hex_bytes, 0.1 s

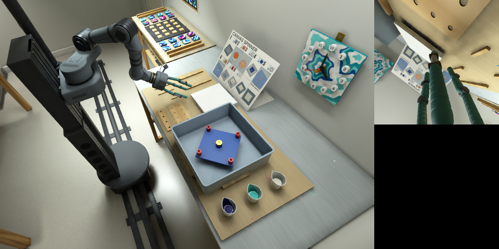R -79 837 949, 85 53 3, -53 85 -2, 65. Base. Camera 1737, -7 77 63, 100 9 0

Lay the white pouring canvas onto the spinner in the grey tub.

81280E8348008008007D8800800800
